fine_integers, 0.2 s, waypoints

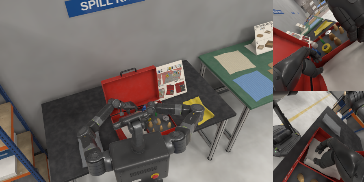R 339 -112 97, 2 -14 -99, -12 98 -14, 19, tips 15 30 125, 24 64 126, 6 64 125, -10 40 66, -21 39 59. L 516 -87 97, 2 -17 -99, -12 98 -17, 20, tips 15 -29 124, 24 -64 125, 7 -64 125, -10 -40 66, -21 -39 60. Base. Camera -583 111 1484, 69 -15 -71, -26 -96 -5
33889,-11247,9662,-1904,31204,-2242,1949,1540,2970,12454,2361,6397,12562,646,6440,12505,-975,4050,6574,-2113,3950,5935,51570,-8652,9741,-1960,31140,-2644,1997,1470,-2917,12442,2356,-6392,12537,654,-6437,12512,-980,-4048,6605,-2092,-3946,5966,0,0,0

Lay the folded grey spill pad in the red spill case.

33437,-9394,9754,-1924,31232,-2092,4371,1540,1570,12454,2361,7797,12562,646,7840,12505,-967,4041,6526,-2081,3946,5921,51234,-6881,9816,-1832,31189,-2499,4437,1470,-1517,12442,2356,-7792,12537,654,-7837,12512,-981,-4048,6560,-2112,-3948,5939,0,-7,-1
